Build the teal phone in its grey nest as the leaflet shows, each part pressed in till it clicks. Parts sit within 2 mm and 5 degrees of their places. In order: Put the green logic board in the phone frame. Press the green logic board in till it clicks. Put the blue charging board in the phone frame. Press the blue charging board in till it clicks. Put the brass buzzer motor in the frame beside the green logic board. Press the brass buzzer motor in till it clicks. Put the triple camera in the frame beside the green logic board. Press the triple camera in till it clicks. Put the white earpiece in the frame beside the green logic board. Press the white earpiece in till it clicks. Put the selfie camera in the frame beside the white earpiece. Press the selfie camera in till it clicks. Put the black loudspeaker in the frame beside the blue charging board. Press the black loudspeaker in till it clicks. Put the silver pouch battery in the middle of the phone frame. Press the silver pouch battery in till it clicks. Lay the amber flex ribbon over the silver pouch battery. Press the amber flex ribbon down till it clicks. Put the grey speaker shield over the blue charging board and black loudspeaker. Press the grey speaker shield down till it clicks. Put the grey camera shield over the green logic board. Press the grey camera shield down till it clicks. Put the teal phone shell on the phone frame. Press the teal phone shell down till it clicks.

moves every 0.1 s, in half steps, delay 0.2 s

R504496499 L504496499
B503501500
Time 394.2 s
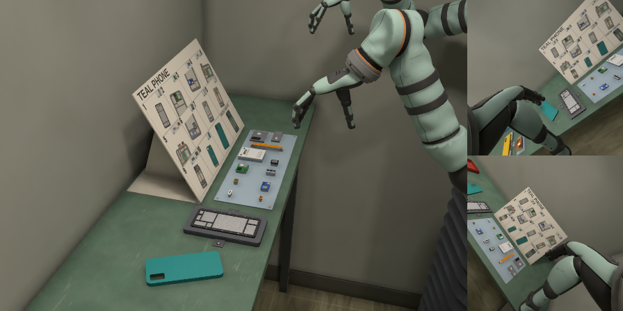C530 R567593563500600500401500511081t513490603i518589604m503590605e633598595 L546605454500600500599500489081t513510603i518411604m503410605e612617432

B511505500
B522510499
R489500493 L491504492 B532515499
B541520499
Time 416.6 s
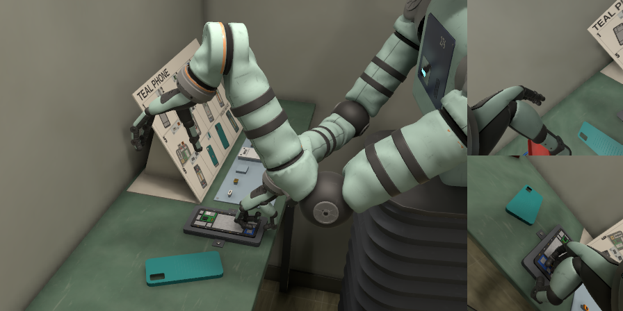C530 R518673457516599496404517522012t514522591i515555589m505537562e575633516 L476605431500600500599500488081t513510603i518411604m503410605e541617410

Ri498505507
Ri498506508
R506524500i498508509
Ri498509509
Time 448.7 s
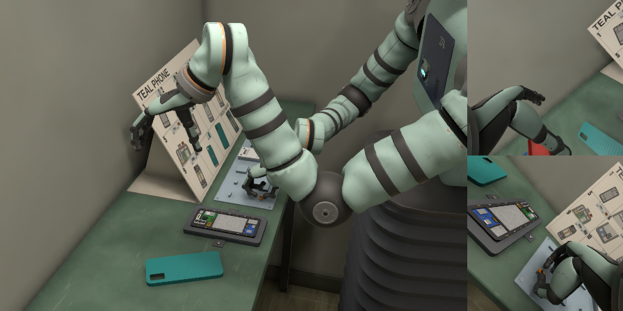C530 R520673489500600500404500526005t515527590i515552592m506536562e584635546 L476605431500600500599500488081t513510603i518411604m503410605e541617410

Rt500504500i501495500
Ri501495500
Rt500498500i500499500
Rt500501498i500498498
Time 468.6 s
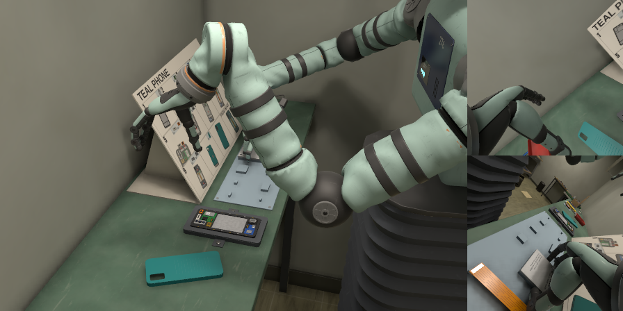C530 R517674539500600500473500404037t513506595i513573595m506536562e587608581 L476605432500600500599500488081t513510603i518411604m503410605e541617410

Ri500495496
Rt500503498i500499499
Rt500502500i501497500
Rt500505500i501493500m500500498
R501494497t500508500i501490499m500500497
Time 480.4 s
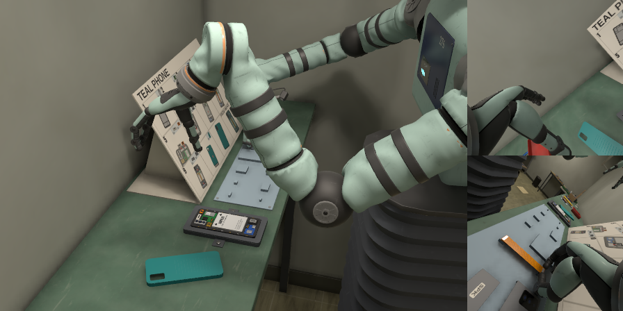C530 R517674553500600500467500406002t514528591i515549593m505536562e590606584 L476605432500600500599500488081t513510603i518411604m503410605e541617410

Rt501506496i501496496m500500497
R501494497t501506497
R501480497t500505498i500497499m500500497
R501466491i500497500m500500497
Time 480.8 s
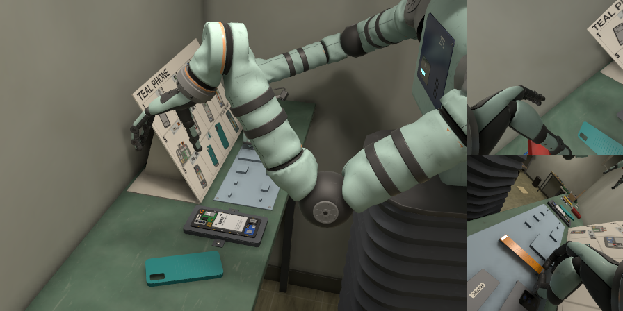C530 R517674553500600500467500406002t515528589i516547590m505536560e590606584 L476605432500600500599500488081t513510603i518411604m503410605e541617410

R493460467t500506498i500496499
R483460438t501507498m500500497
R478472415
R472488400
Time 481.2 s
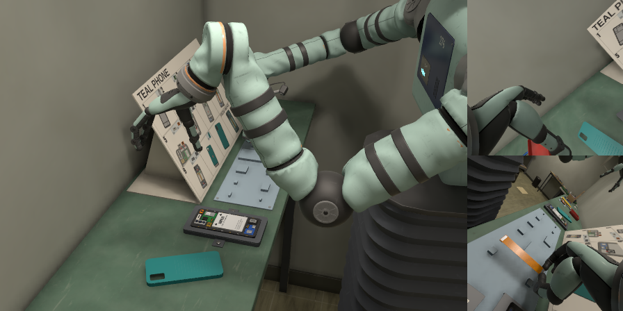C530 R516667548500600501467501406001t514528590i516547591m505536557e590603585 L476605432500600500599500488081t513510603i518411604m503410605e541617410

R470494394t501507496i501495498m500500498
R470496394
R472496393
R472496393i501496499m500501498
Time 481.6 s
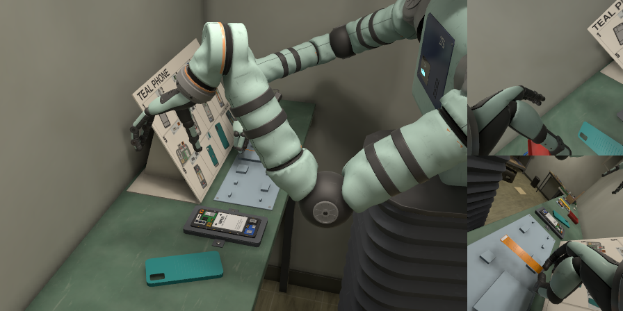C530 R510665527501600501467501406001t515528591i516547591m505536555e581605580 L476605431500600500599500488081t513510603i518411604m503410605e541617410

R470496394
R471496396
R473496395
R473496395
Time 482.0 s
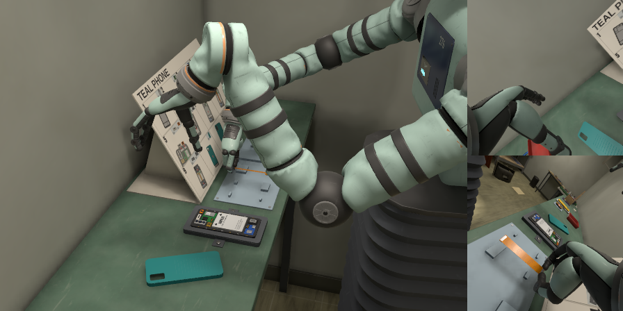C530 R503665504501600500467501406001t515528591i516547591m505537553e569609568 L476605431500600500599500488081t513510603i518411604m503410605e541617410

R471496396
R472496398
R474500405
R479506419
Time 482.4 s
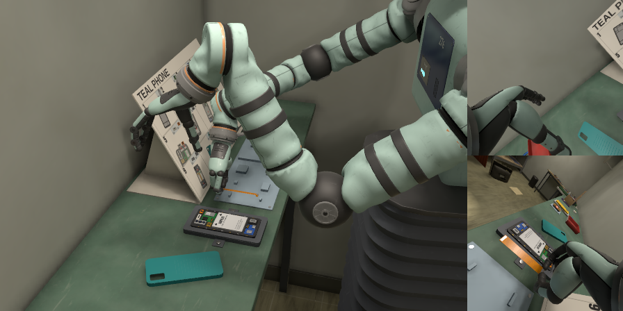C530 R496665481501600501467501406001t515528591i516547591m505537553e558611552 L476605431500600500599500488081t513510603i518411604m503410605e541617410

R488516447
R496522476
R500516494
hold
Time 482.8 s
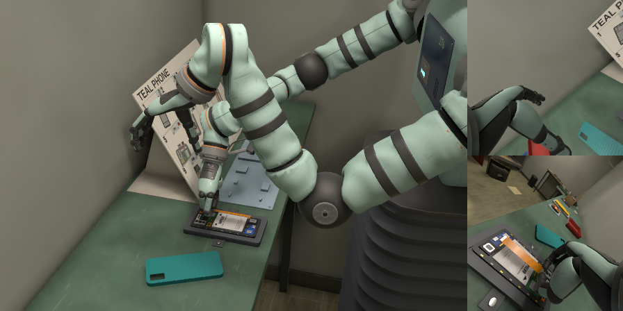C530 R492669465501600501467501406001t515528591i516547591m505537553e552611534 L476605431500600500599500488081t513510603i518411604m503410605e541617410

hold
hold
hold
hold
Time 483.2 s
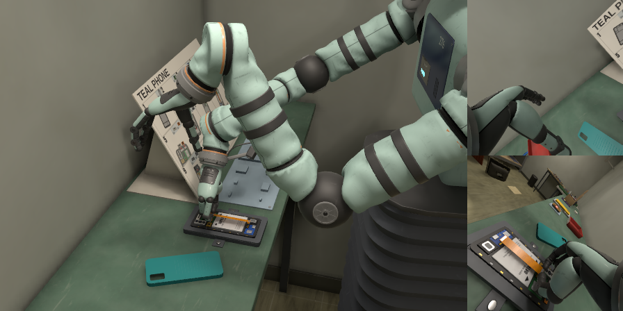C530 R492670465500600500467501406001t515528591i516547591m505537553e552612534 L476605431500600500599500488081t513510603i518411604m503410605e541617410

R503496501
R501496504
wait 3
R502500499504502499500t502507496
R502506499508504497500
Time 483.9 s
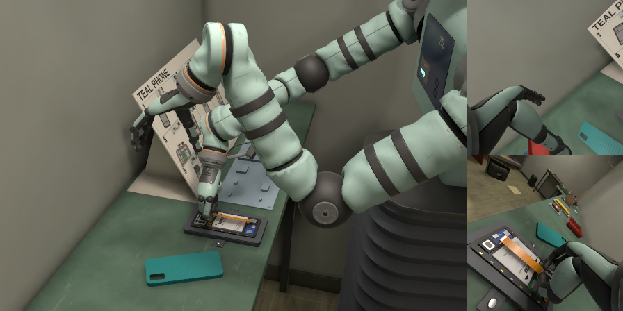C530 R491670466500600500467500406001t515528591i516547591m505537553e552612534 L476605431500600500599500488081t513510603i518411604m503410605e541617410

R502508499506504498500
R502506499t501506497i500497499
Rt500502499i500499500
Rt500499500i500501500
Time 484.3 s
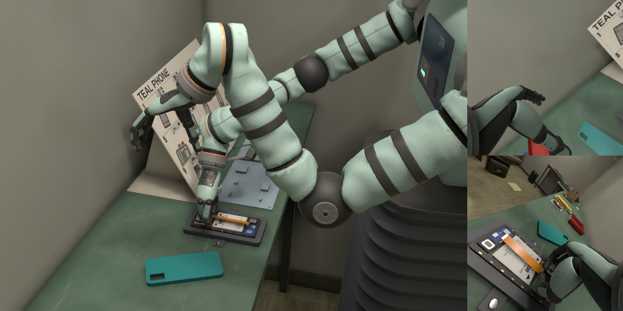C530 R491671466502600504465504406001t516528591i516547591m505537553e551611532 L476605431500600500599500488081t513510603i518411604m503410605e541617410

hold
Rt500498500i500502500
Rt500496500i500505500m500500502
Rt499496500i499507500m500499505
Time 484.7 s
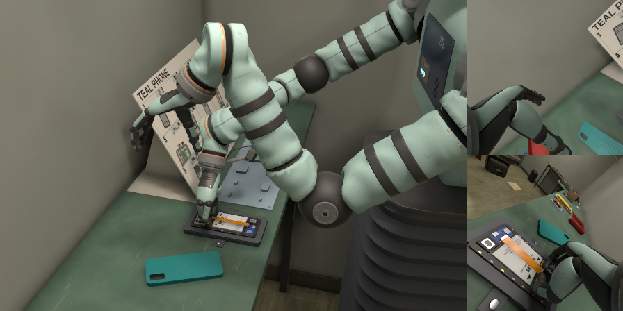C530 R491672466502600504465504406002t515528591i516548592m505537553e551611532 L476605431500600500599500488081t513510603i518411604m503410605e541617410

Rm500500505
Rt499499500i499503500m500500505
Ri499501500m500500505
hold
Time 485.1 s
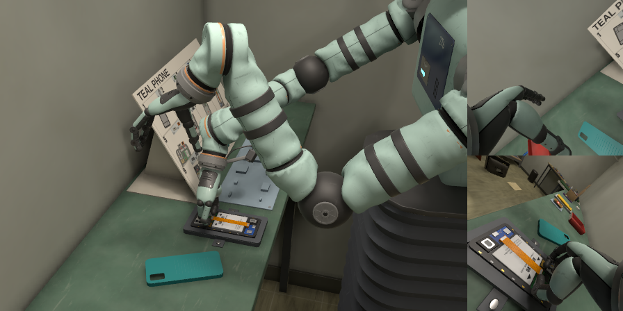C530 R491672466502600504465504406009t515524591i515554592m505537556e551611532 L476605431500600500599500488081t513510603i518411604m503410605e541617410

R503492501m500500503
R504488501502500499500i500501500
R515488501506500498500m500500501
R528488503508500497500
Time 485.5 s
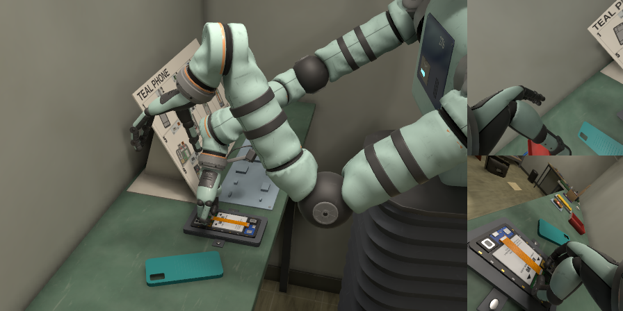C530 R491671466502600504465504406009t514524591i515555592m505537561e551611532 L476605431500600500599500488081t513510603i518411604m503410605e541617410

R540492506511500496500
R546496505515500495500
R542498505511500496500
R533496504508500497500
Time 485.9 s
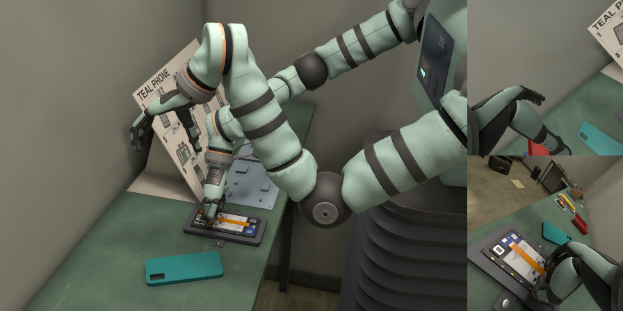C530 R498670467504599511465512407010t514524591i515556592m505537562e552610537 L476605431500600500599500488081t513510603i518411604m503410605e541617410

R518498502
R506498500
hold
hold
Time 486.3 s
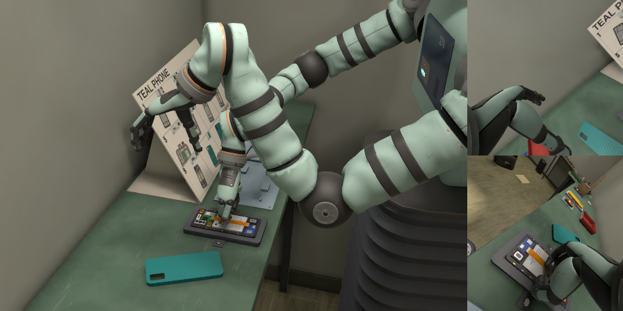C530 R503670468506598516465517408010t514524591i515556592m505537562e552611538 L476605431500600500599500488081t513510603i518411604m503410605e541617410

hold
R503506501
R503516501
R503522501
R503528503
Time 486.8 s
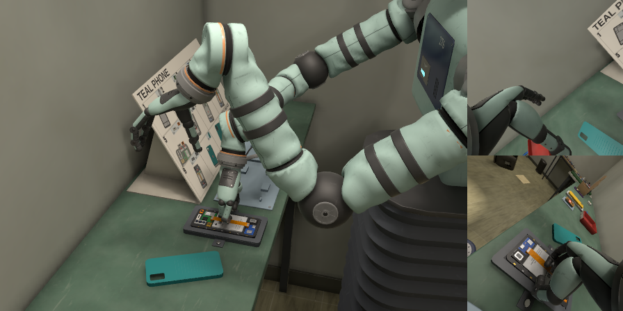C530 R503671467506599516465517408010t514524591i515555591m505537562e553611538 L476605431500600500599500488081t513510603i518411604m503410605e541617410

R504528505i499502504
R504528507i499504506
Ri498506507
Ri498507508
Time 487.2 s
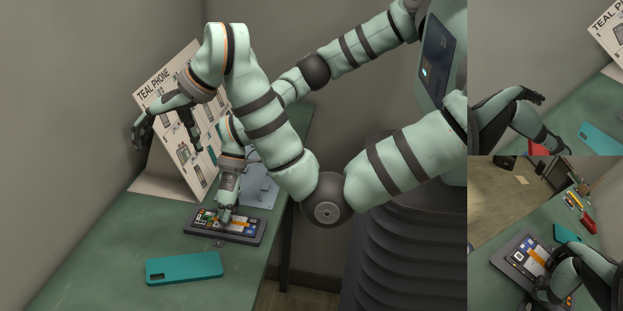C530 R503672467505599514465515408008t514524591i516551587m505537562e553612537 L476605431500600500599500488081t513510603i518411604m503410605e541617409

Ri498508508
Ri497510509
Rt500499500i497511509
Ri497513510
R501496502502500499500i497514510
R502486506504504499500i497515510
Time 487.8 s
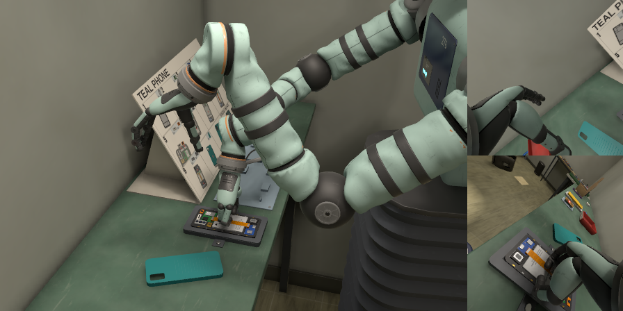C530 R503672466505599514465515408007t514524590i516550587m505537562e553612537 L476605431500600500599500488081t513510603i518411604m503410605e541617409

R506480513506512500500t500498500i497516506
R515470539504522501500t499495500i497517502
R524464564499530504500
R532474582497534505500i501496496
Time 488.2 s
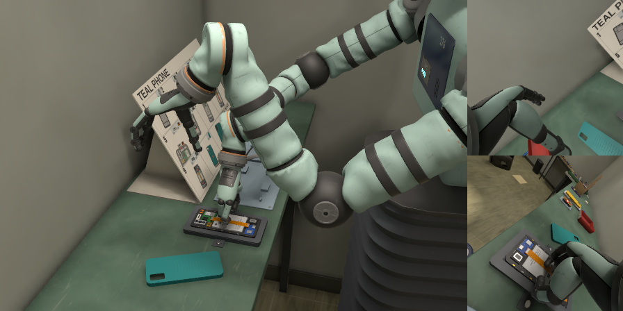C530 R503669468506599515461516409014t514523590i513561596m505537562e553611539 L476605431500600500599500488081t513510603i518411604m503410605e541617410

R535490592499536503500t500499500i502490495
R534496594499536503500
R531498591497536503500
R530500589499536503500
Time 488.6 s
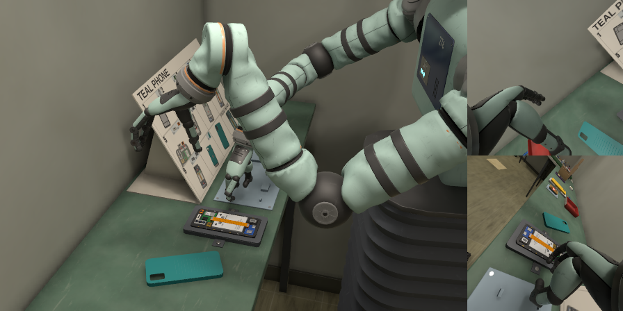C530 R509665484506599512440514422020t514518590i513565594m505537562e561611558 L476605431500600500599500488081t513510603i518411604m503410605e541617410

R533498590499536504500i500499500
R533498590499536504500
R533498590499534503500
R533498590497534503500
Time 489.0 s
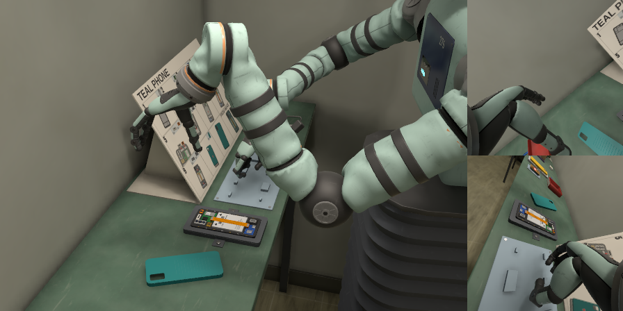C530 R516665504506599508420510441018t514518590i514561592m505537562e576610573 L476605431500600500599500488081t513510603i518411604m503410605e541617410

R533500590499536504500
R532498588499536504500
R532498588499536504500
R532498588499536504500
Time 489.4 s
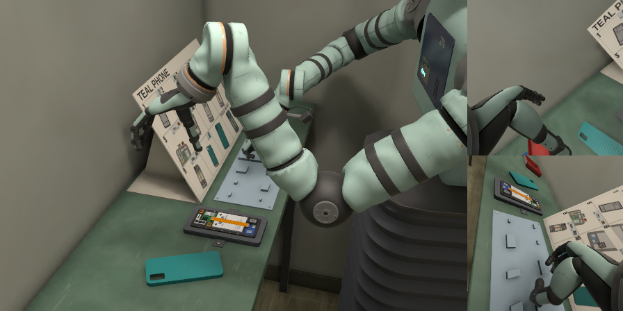C530 R523665527505600505406506468017t514518590i514560592m505537562e596605586 L476605432500600500599500488081t513510603i518411604m503410605e541617410

R533498590499534503500
R532498588497534503500
R531498587499536504500
R529498581499534504500
